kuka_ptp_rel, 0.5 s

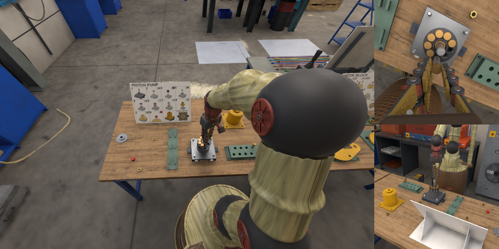R joints 18 -12 32 116 0 44 -25, 401 -119 1049, 0 0 -100, 12 -99 0, 17. Torso joints 249. Base. Camera 43 160 1734, 56 -25 -79, -40 -92 0

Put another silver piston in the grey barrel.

PTP_REL {A1 -0.12, A2 0.83, A3 0.93, A4 0.06, A5 0.00, A6 -1.81, A7 0.11}
GRIP(9.7)
